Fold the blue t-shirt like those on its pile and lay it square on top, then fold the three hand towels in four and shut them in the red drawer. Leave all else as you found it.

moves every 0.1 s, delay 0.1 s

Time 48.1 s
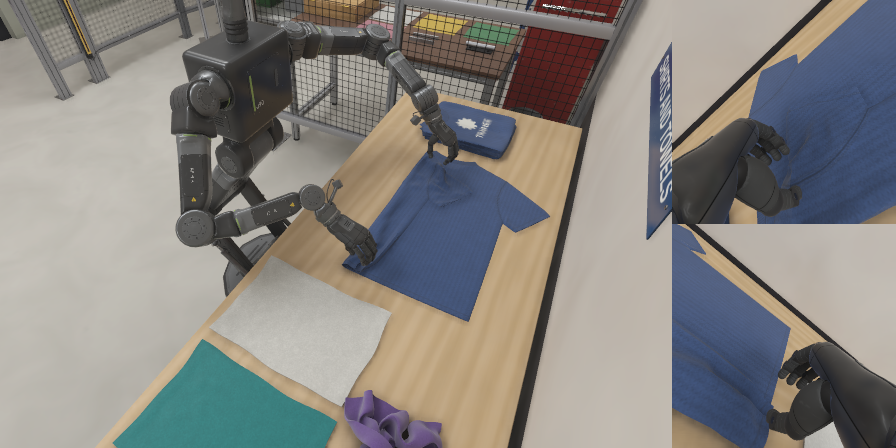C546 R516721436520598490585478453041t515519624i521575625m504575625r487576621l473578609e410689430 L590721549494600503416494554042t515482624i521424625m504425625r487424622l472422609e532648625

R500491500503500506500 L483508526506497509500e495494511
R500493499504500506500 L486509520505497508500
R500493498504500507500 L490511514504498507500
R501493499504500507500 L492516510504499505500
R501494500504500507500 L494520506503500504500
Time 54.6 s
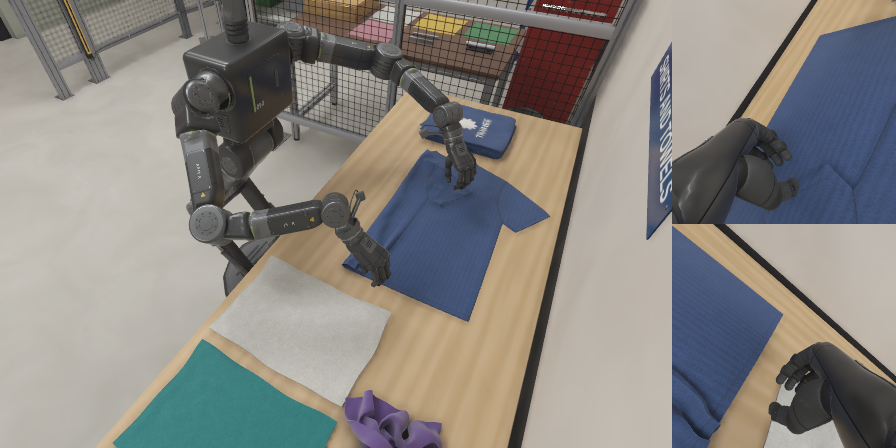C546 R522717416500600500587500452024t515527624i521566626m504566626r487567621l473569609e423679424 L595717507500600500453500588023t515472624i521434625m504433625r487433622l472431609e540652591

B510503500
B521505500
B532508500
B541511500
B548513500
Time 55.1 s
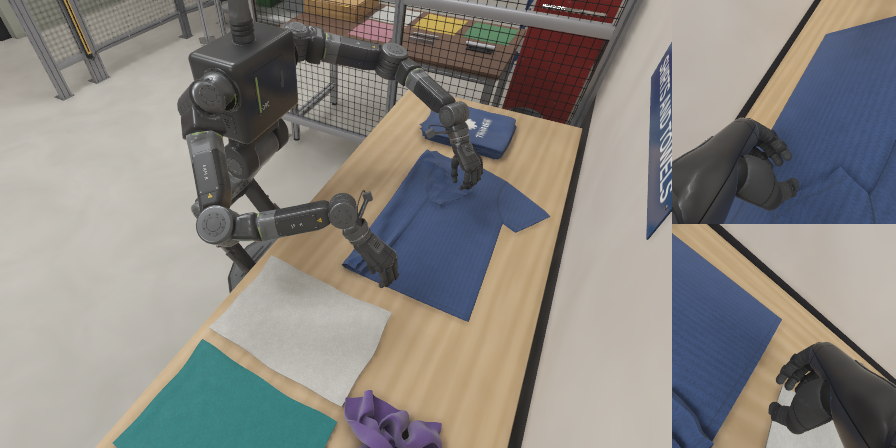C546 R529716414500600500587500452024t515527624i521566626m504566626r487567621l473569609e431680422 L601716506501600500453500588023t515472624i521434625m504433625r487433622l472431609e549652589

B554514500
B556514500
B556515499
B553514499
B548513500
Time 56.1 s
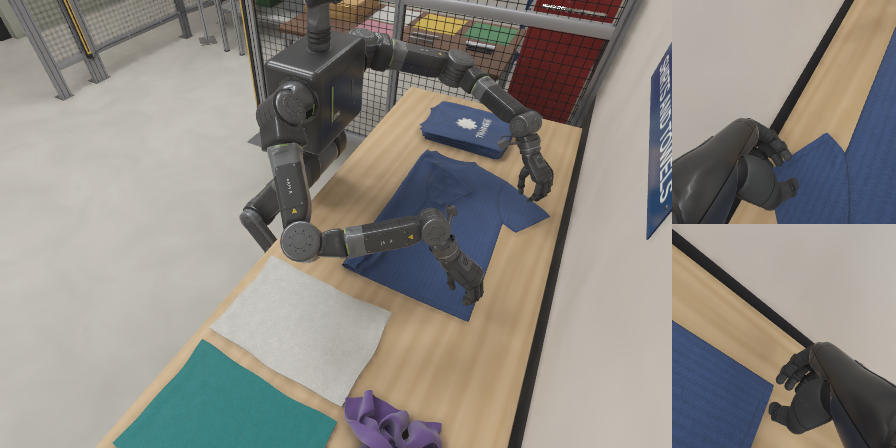C546 R579717402500600500587500452024t515527624i521566626m504566626r487567621l473569609e478679410 L651717493500600500453500588023t515472624i521434625m504433625r487433622l472431609e597651578

hold
hold
hold
hold
hold
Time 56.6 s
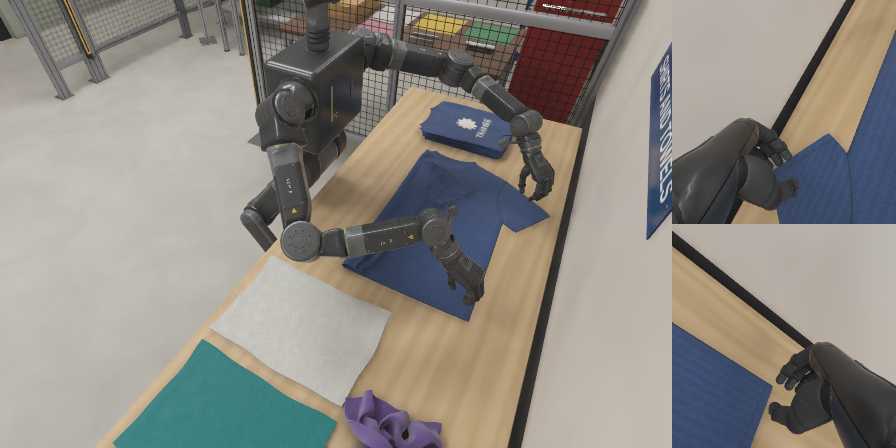C546 R579716401500600500587500451024t515527624i521566626m504566626r487567621l473569609e479679410 L651716493500600500453500588023t515472624i521434625m504433625r487433622l472431609e598652577

hold
hold
hold
hold
R504509496 L505508493
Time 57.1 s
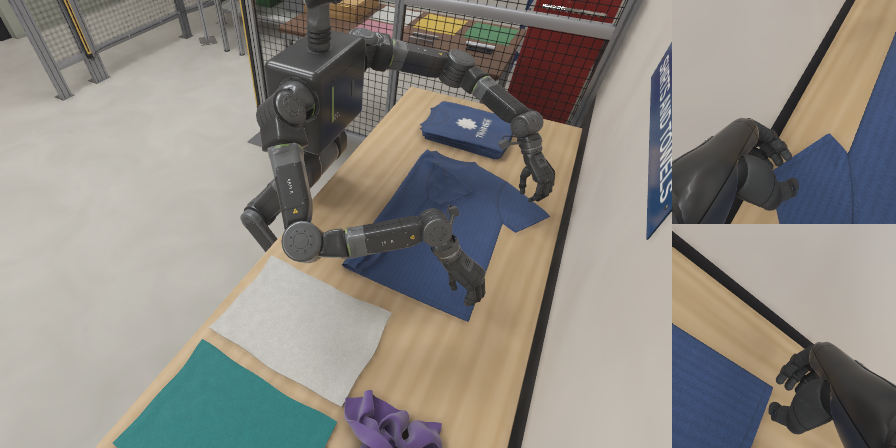C546 R579716401500600500587500451024t515527624i521566626m504566626r487567621l473569609e479679410 L651717493500600500453500588023t515472624i521434625m504433625r487433622l472431609e598652577

R508518493 L510518487
R508526492 L510526486
R506528493 L508527489
R503527497 L504527494
R500524500 L501524498
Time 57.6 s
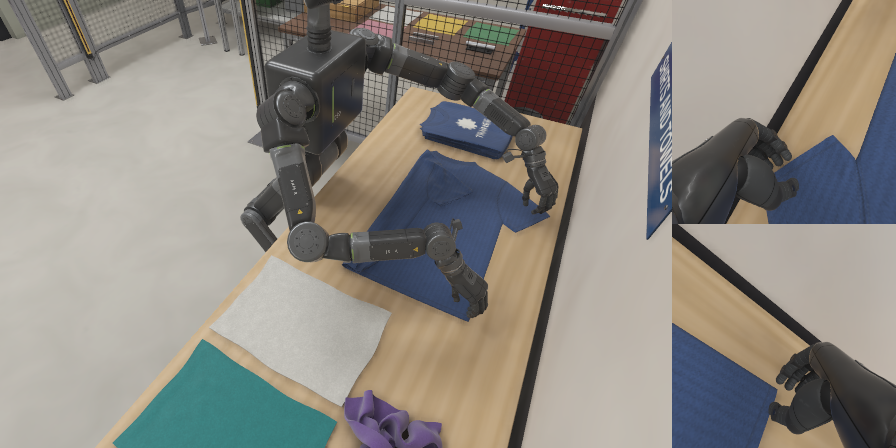C546 R583727398499600500587501452024t515527624i521566626m504566626r487567621l473569609e482682412 L656727487500600500453500589023t515472624i521434625m504433625r487433622l472431609e595658565

R499514501 L500515501500499500500
hold
R500499501 L499499501
hold
hold
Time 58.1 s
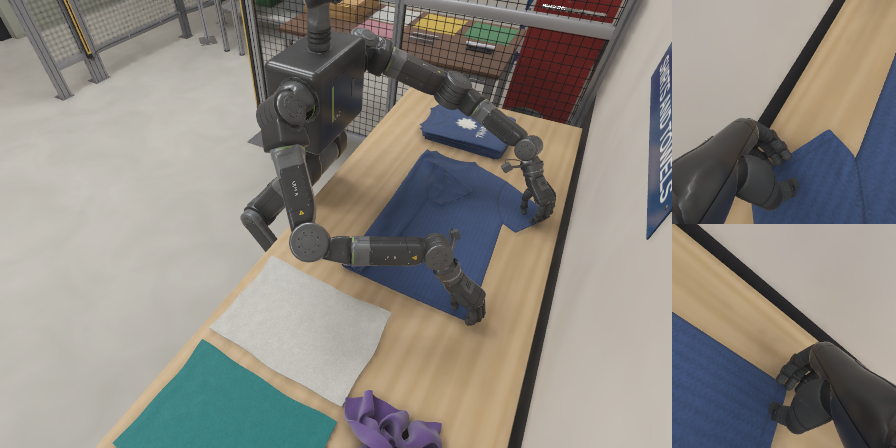C546 R583734398500600500587500451024t515527624i521566626m504566626r487567621l473569609e483684414 L656734487500600500453499588023t515472624i521434625m504433625r487433622l472431609e593662560

hold
hold
R500498501 L499498501
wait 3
R499500501
R499501501 L499500501
R499502501 L499502501
R499502500 L499503500
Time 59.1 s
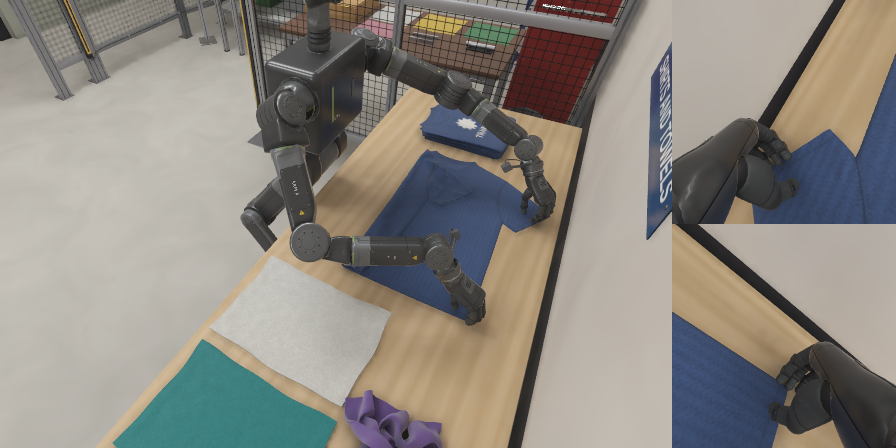C546 R583734398500600500587500451024t515527624i521566626m504566626r487567621l473569609e483685415 L656734487500600500453499588023t515472624i521434625m504433625r487433622l472431609e593662560

R499502500 L499502500
R500502501 L499502501
R500502501 L499502501
R499502501 L499502501
R499503501 L499502501
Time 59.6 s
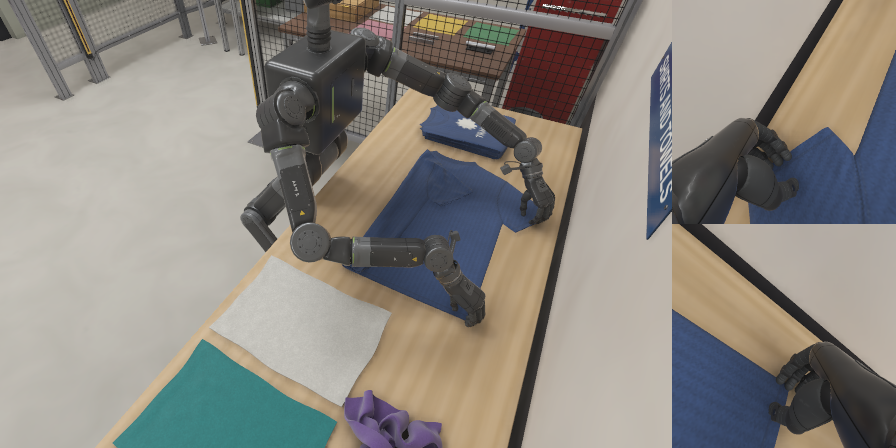C546 R583736398500600500587500451024t515527624i521566626m504566626r487567621l473569609e483685415 L656736487500600500453500588023t515472624i521434625m504433625r487433622l472431609e593663559

hold
Rm500500499 L499502501500500500500
R499504501
L499503501
hold
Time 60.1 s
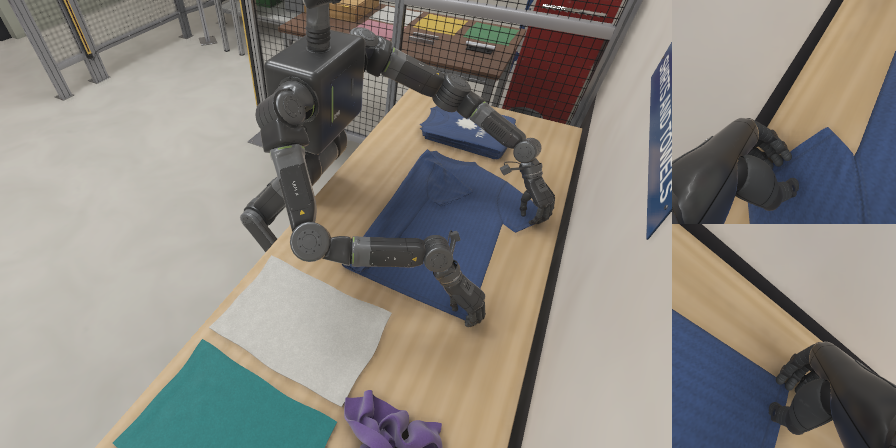C546 R583736398500600500587500451024t515527624i521566626m504566625r487567621l473569609e483685415 L656736487500600500453500588023t515472624i521434625m504434625r487433622l472431609e592664558

Rm500500501
Lt501501500
Li501499501
R498503501t500505500i500494500m500495500r500495500l500495500 Lt500495500i500504500m500504500r500506500l500506500
R497503502 L498502503t500495500
R496503502t500505500i500494500m500495500r500495500l500495500 L497503504i500505500m500505500r500506500l500506500
R496503502t500505500i500494500m500495500r500495500l500495500 L497503504t500495500i500504500m500504500r500506500l501506500
R496503502t500505500i500494500m500495500r500495500l500495500 L497503504t500496500i500504500m500504500r500506500l500506500
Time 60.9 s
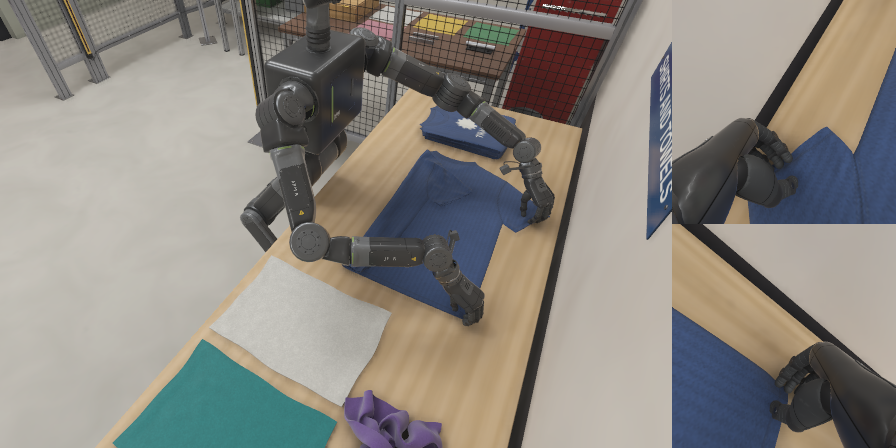C546 R583736398500600500587500451016t515530625i521561626m504561625r487562621l472564609e483685415 L656736487500600500453500588016t515469624i521438625m504438625r487439622l472437609e593664559

R496503502t500505500i500493500m500495500r500495500l500495500 L498503505t500496500i500505500m500504500r500506500l500506500
R496503501t501505500i500493500m500495500r500495500l500495500 L498503505t501495500i500505500m500504500r500506499l500506500
R496503501t501505500i500493499m500495500r500495500l500495500 L498503505t500495500i500505500m500504500r500506500l500506500
R496503502t500506500i500492498m500495500r500495500l500495500 L497503504t500495500i500505500m500504500r500506500l501506500
Rt500506500m500494500r500495500l500495500 Lt500495500i500505500m500505500r500505500l501505500
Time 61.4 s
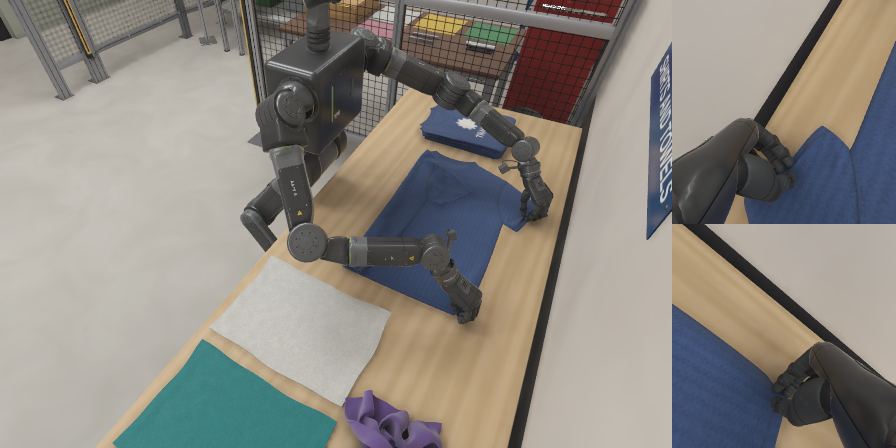C546 R581736399500600500587500451002t515536625i521553626m504554626r487555622l472557609e481685415 L656736488500600500453500588004t515463625i521445625m504444625r487448622l472446610e593664562

Rm500494499r500495500l500494500 Lt500494500i500506499m500505500
Rt501511496i499493497m500496498r500495500 L499504502t500493500i500507499m500505500
Rt503528488i497484493m501492495 Lt500496499i500503499m500506499
Rt506542477i496475488m501488493 Lt500495498m500504499
Rt506545473i494473486m501487493 Lt502477492i499512496m500506497
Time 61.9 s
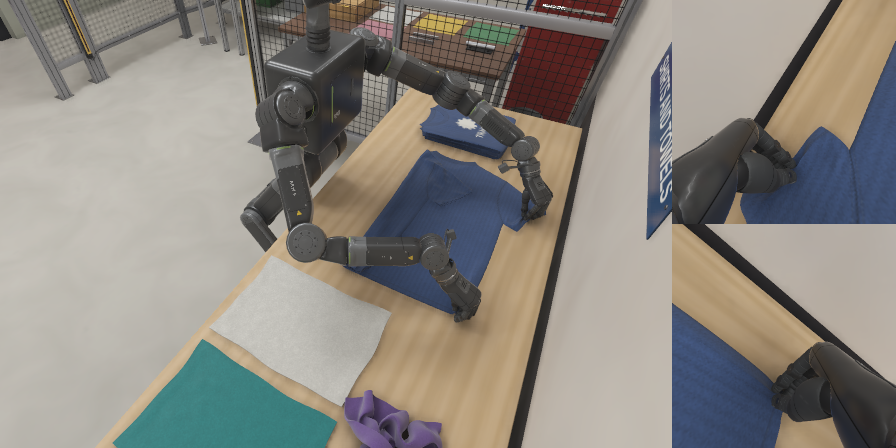C546 R581736399500600500587500451000t515539625i524551626m504551626r487547622l472549609e481685415 L655736488500600500453500588000t515462626i521448626m504448626r487453622l473451610e593663562

Ri492475487 L499504503t504461482i498519491m501509494
R499502500t507543474i495474486 Lt507450471i497526486m501513492
Rm499486493 Li496527486m501512493
hold
Rt506541474
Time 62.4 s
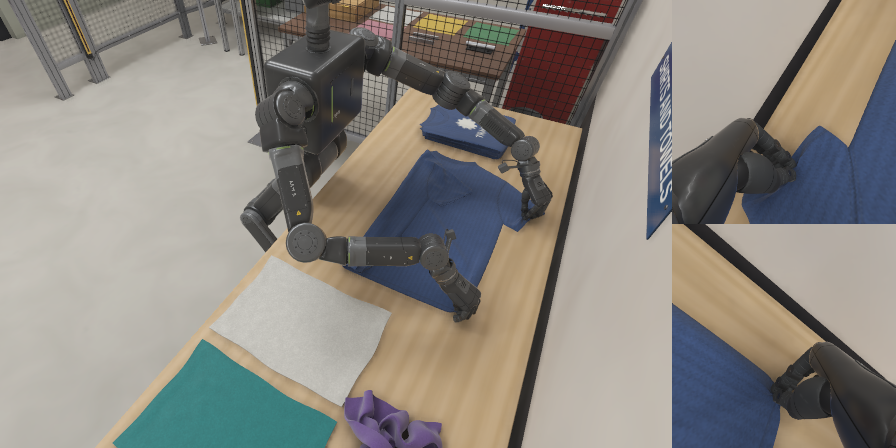C546 R581736399500600500587500451000t516543624i523551626m507551626r487547622l472549609e481685415 L655736489500600500453500588000t516460626i522447626m506450625r487453622l473451610e593663562

hold
R498501500i495472485 L497499502
R497496501500500500500 L494491504500498500500
R495492502499500499500 L492484505500496500500
R493489504m501486492 L491478506500496500500
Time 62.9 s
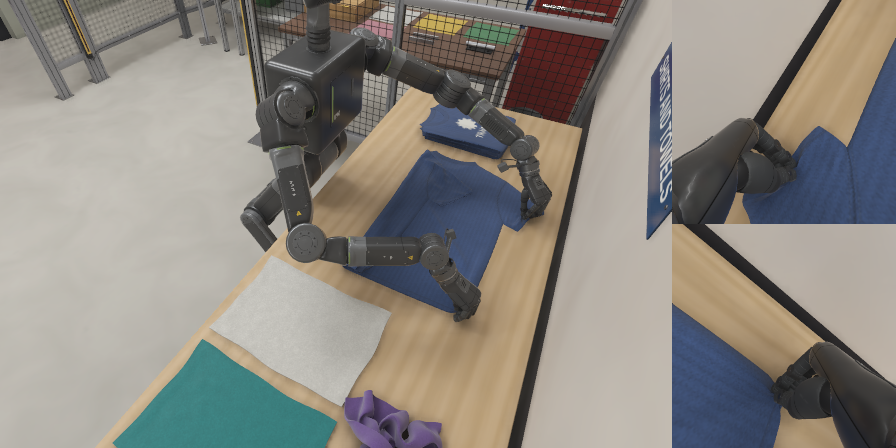C546 R581735399500600500587500452000t515544624i522551626m504551626r487547622l472549609e480685414 L654735489500600500452500588000t516460626i522447626m506450625r487453622l473451610e594663565

R493487504499499498500 L489476506500496500500
R493486504 L487475507500496500500
R493488504499500498500 L485476508500494500500
R492489504499500498500 L485477509499492499500
R491489505499500497500 L483478510498491499500
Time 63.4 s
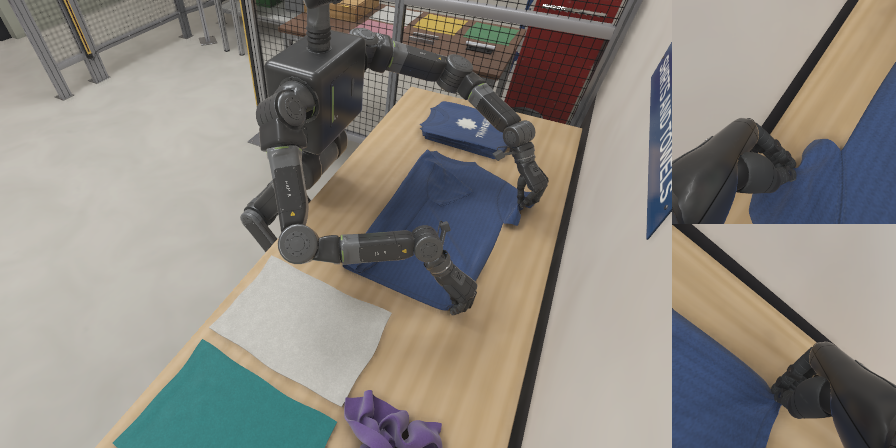C546 R578729401503600498588496452000t515545624i522551626m504551626r487547622l472549609e475685413 L649723492501600500444500583000t516460626i522447626m506450625r487453622l473451610e597655578

R490489506499500497500 L481477511498491499500e501486522
R489490506498500497500 L480478511498490499500
R489491506 L479480511498490499500
R489491505499500498500 L479482512499490499500
R489492506498500497500 L479483512499490499500
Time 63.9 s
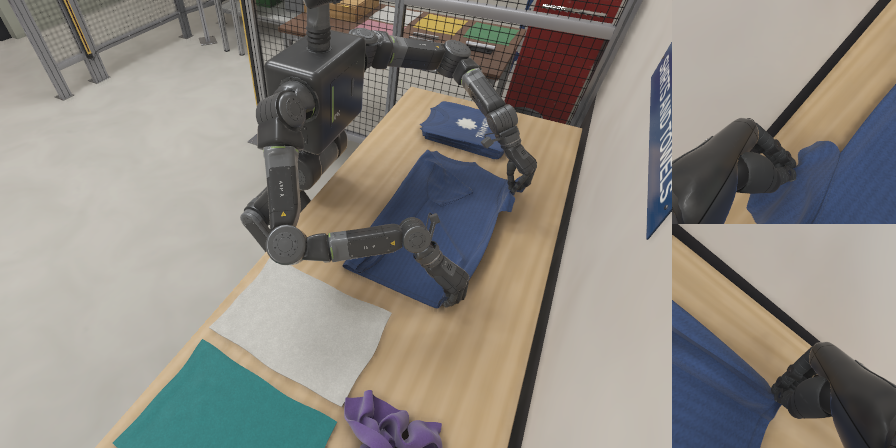C546 R573724404508600496588491453000t515545624i522551626m504551626r487547622l472549609e469684411 L639712498504600497431505572000t516459626i522447626m506449625r487453622l473451610e596649591

R489493506498501496500 L478484512498490498500
R489494506498501496500 L478486512498490498500
R489494505498500497500 L479487512498491498500
R490494506498500497500 L479488511498491498500
R491494506499500497500 L480489511499491498500
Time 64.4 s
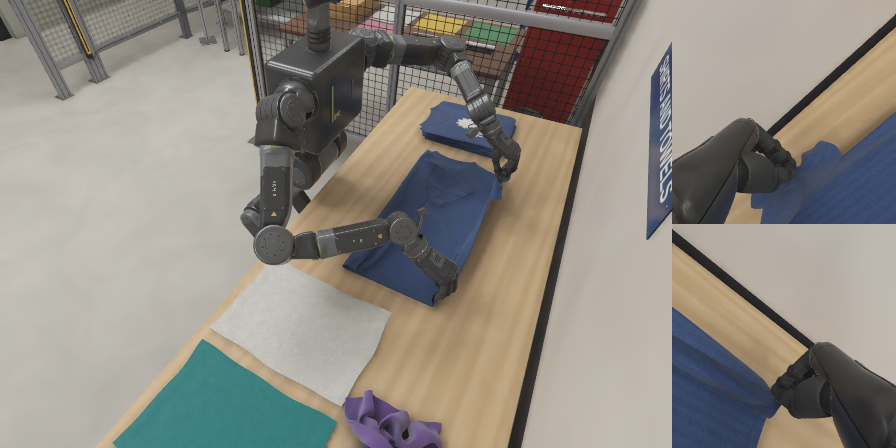C546 R567721406514599492587484452000t514545624i522550626m504551626r487547622l472549609e461684411 L628704504508599494419510558000t516459626i522447626m506449625r487453622l473451610e594648599

R491495505499500497500 L481491510499492498500
R493496504499500498500 L486494508499495498500
R496498503 L492497504
L498498501500499500500
Le501497499
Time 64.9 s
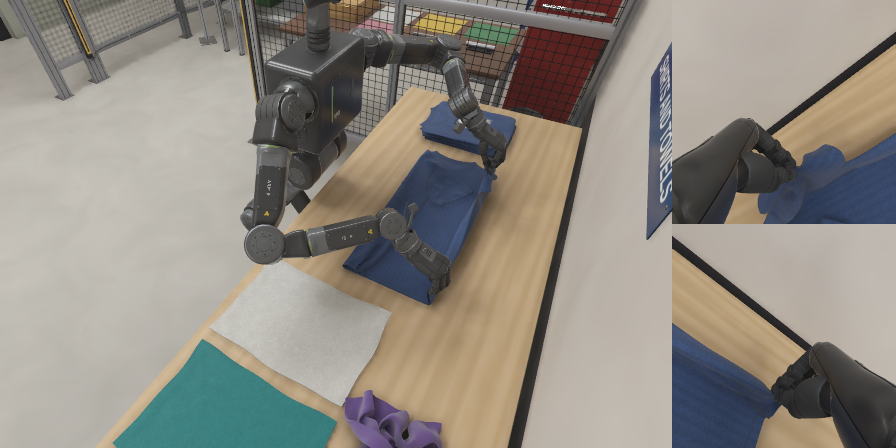C546 R564719409518598490586480453000t514545624i522550626m504551626r487547622l472549609e456683411 L620700508513599493414515548000t515459625i522447626m506449625r487453622l473451610e593649603

hold
hold
hold
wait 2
L499501500
hold
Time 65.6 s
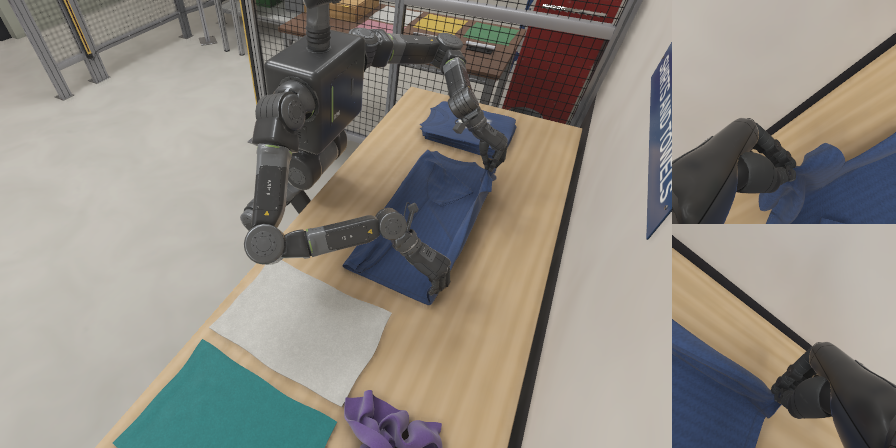C546 R564719409518598490586480453000t514545624i522550626m504551626r487547622l472549609e456683411 L621700508512599493413514548000t515459625i522447626m506449625r487453622l473451610e593648603

hold
hold
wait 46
R496501502499500498500 L493501504500498499500
R492502504498500497500 L486504508499496497500
R490503505497500496500 L481507510498495496500
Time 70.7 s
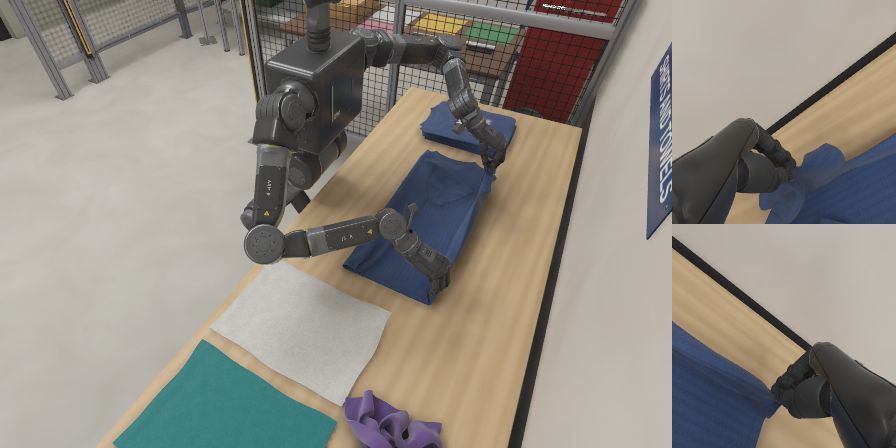C546 R564719409519598490586479453000t514545624i522550626m504551626r487547622l472549609e456683411 L620701508513599493413515547000t515459625i522447626m506449625r487453622l473451610e593649603

R490503506497500495500 L481508511498494496500
R489504506498500495500 L481509511498493495500
R490504506498500495500e485500503 L481510510499493495500e498510500
R490505505497500496500 L480512510499493495500e498511498
R490506505497500496500 L480513510498493495500e497514497
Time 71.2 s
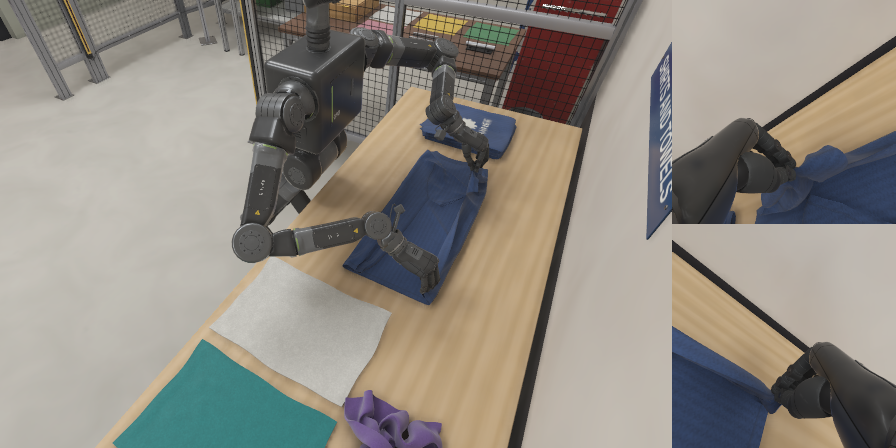C546 R559721411527595486584470454000t514545624i522550626m504551626r487547622l472549609e448684413 L610705514522597492410523536000t515459625i522447626m506449626r487453622l473451610e591654605

R490506506497501495500 L481513510498493495500
R491507506498501495500 L482514510499493495500
R492506505498500495500 L482515509499493495500
R492507504498500496500 L483517509499493495500
R492507504498500497500 L483518508499493495500
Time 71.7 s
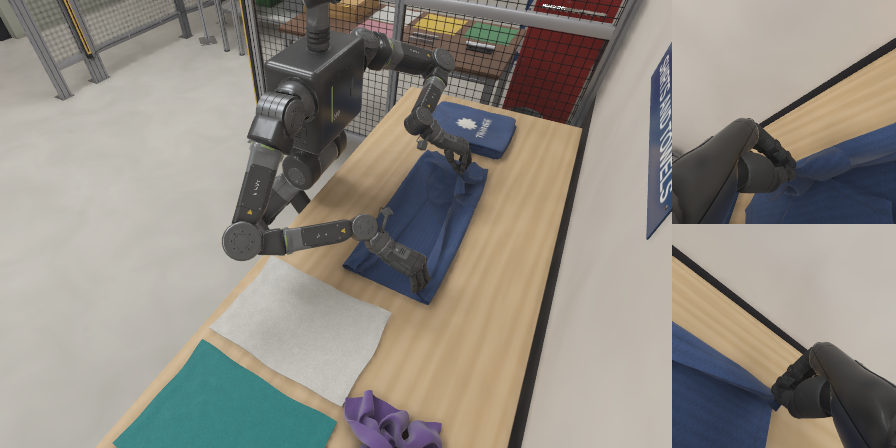C546 R554725414535592481580460456000t514545624i522550626m504551626r487547622l472549609e440686418 L601713519532594492409533524000t515458625i522447627m506449626r487453622l473451610e589663603

R493507504498500497500 L484518508499493495500
R493507504498500497500 L485518508499493496500e494518489
R494508504498500496500 L486519508500493496500
R495507504498500497500 L488519507500494496500
R495507503498500497500 L489518505500494496500
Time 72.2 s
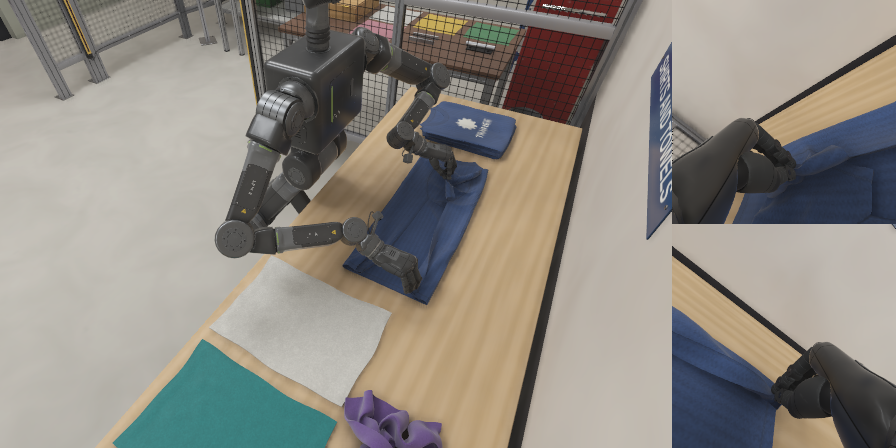C546 R550729416540589478578454457000t514545624i522550626m504551626r487547622l472549609e434689423 L592722523541591495410541511000t515458625i522447627m506449626r487453622l473451610e585674598

R496506502 L490517505500495496500
R496507502499500498500 L491516504500496496500
R497504502 L495510503499497498500
R499501501
hold
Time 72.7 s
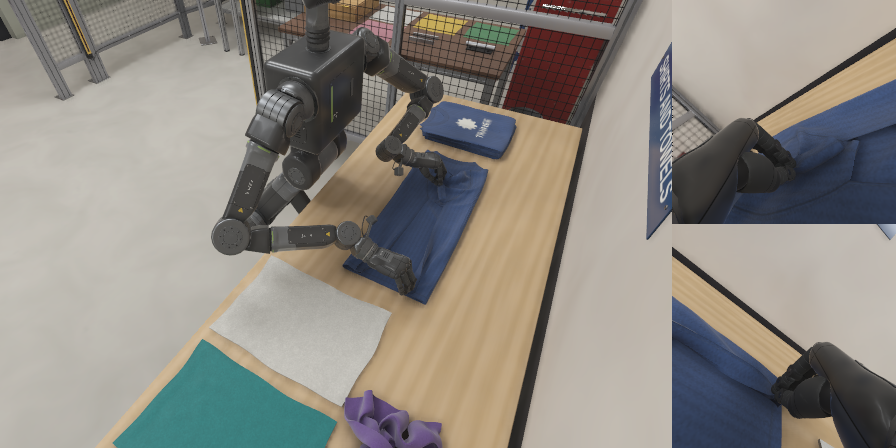C546 R548732417544587476576450458000t514545623i522550626m504551626r487547622l472549609e431691428 L588731526547588498412547503000t515458625i522447627m506449626r487453622l473451610e581682594

hold
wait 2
R501500500 L501499500
R502500499 L502499500
L502500500
hold
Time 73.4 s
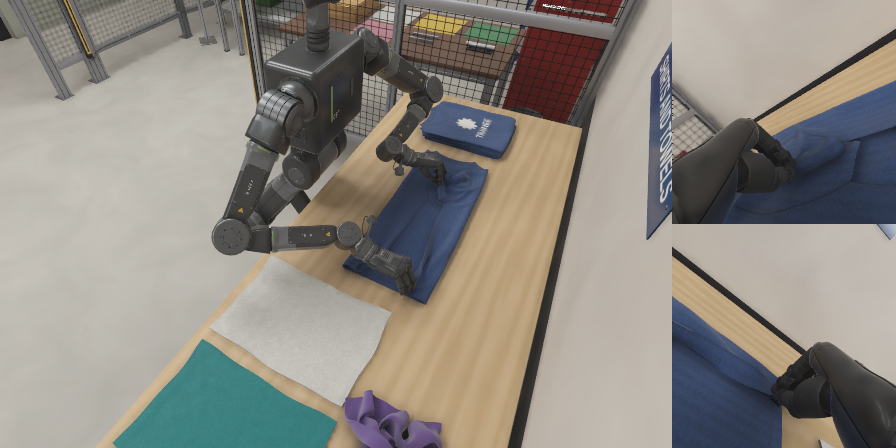C546 R549732417544587476576450459000t514545623i522550626m504551626r487547622l472549609e431691428 L588731526547588498412547503000t515458625i522447627m506449626r487453622l473451610e581682594

hold
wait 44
R501498500502500503500t506535479i496477488m501489493r500502500l500502500 L500499500501501504500t506460477i496524488m499510494r500497500l499498500
R500498500504501508500t503514492i498494496m500502497r499512501l498509501 L499498500501501509500t502482491i498504498m499497498r499488501l498489501
R500497500506501511500t501486500i499514500m501516500r498524502l499520501 L499497501501501511500t500511499i499488500m498487500r499479501l497480501e505490507
R499497501507500512500t501475502i500521500m500519500r500523500l500521500 L499498501501501512500t500521499i499482499m498483500r499478500l500479500
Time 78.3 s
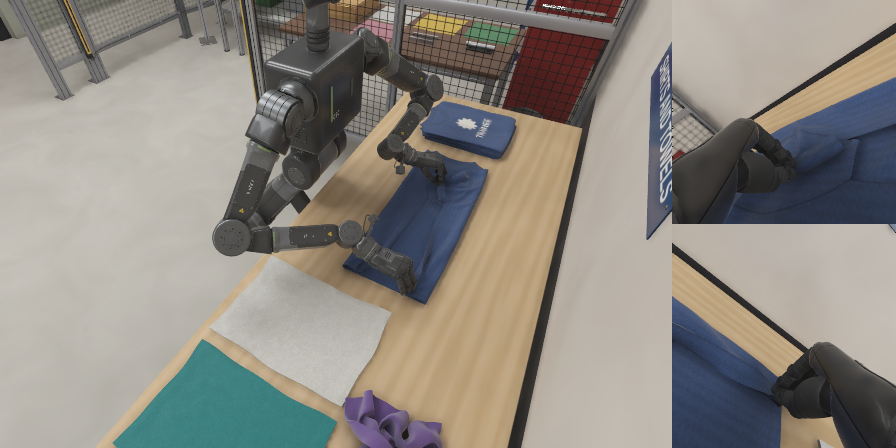C546 R548732417539589478578455457000t514546623i522551626m502552626r487550622l472552610e433690424 L587731526541591498409541504000t515457625i522446627m506448625r487450622l472448610e581681595

R499497501507500513500t503471502i499521499m502517499r501515499 L499498500501502514500t500526500i499479499m499482500r501486499l501487499
R498498502507500513500t501483501i499513499m501510499l501508499 L499499501501502514500t500516500i500489499m499489500r501492499l501493499
R498498502507500513500t500495500i499504500m501504500l501504499 L498499501501502514500t500505500i500497499m500495500r501497500l501496499
R497498502507500513500t500501500i500499500 L497499501501502514500i500502500
R497498502507500513500m500499500e515491488 L496498500501502514500e505488507
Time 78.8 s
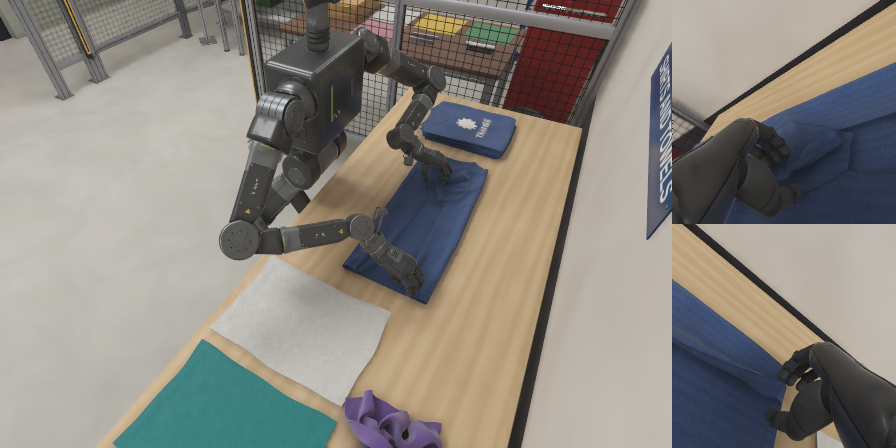C546 R547732418517598490586480452039t515519624i521574625m504573625r487573622l472574609e440684415 L586730526518598500402518508038t515480624i521426625m504427625r487427622l472427609e583675600

R497499503507500512500m500499500 L496499500501502513500i500501500
R497499503507500511500 L496499499501502512500
R497499503506500510500 L497500500501502511500
R498498502503500506500
hold
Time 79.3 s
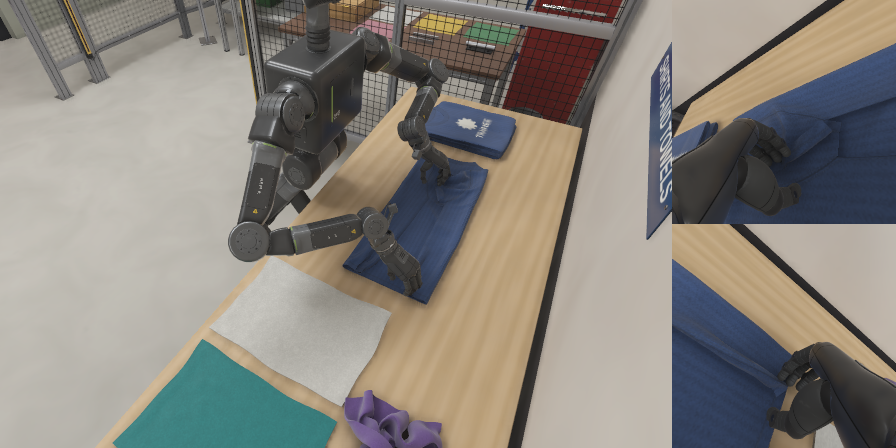C546 R544731420496600502587505451037t515521624i521573625m504573625r487573622l472575609e447681411 L583730526495600501401495512037t515479624i521428625m504427625r487427622l472425609e585671603

hold
hold
hold
R498500501501500501500 L496500501500500502500
R496501502501500502500 L493500501500500503500
R495501502501500503500 L491500501500500503500
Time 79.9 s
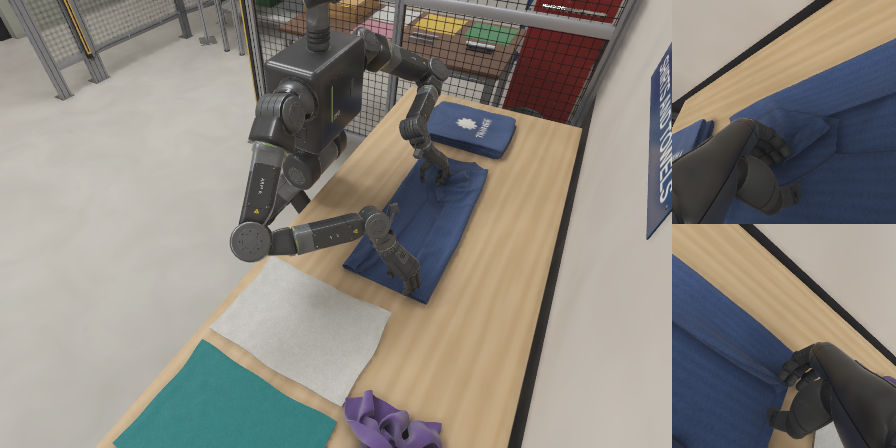C546 R543731420493600504587508451037t515521624i521573625m504573625r487573622l472575609e448681411 L581730526492600501401492512037t515479624i521428625m504427625r487427622l472425609e585670603

R494500503502499504500 L490500502500500504500
R494499504502499503500 L490500502500500504500
R493499504502500503500 L490499502500500503500
R493500504 L488499502500500503500
R493499504501500502500 L488499502
